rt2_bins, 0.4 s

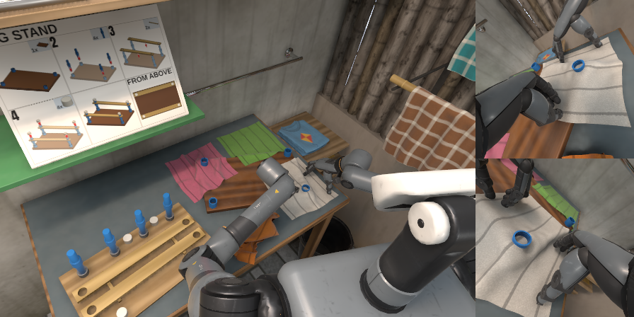R 613 -260 816, 1 0 -100, 92 39 1, 96, tips 17 -13 122, 29 105 124, 6 107 125, -18 107 121. L 587 -81 835, 0 0 -100, -80 60 0, 11, tips 17 -33 124, 25 -60 124, 6 -60 124, -14 -60 121. Base. Camera -78 283 1730, 67 -20 -71, -22 -97 7

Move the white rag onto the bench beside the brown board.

0 128 128 124 128 128 128 0 128 128 128 128 128 128 128 128 128 128 128 128 128 128 127 128 128 128 229 128 127 128 128 128 128 128 128 128 128 128 128 128 128 128
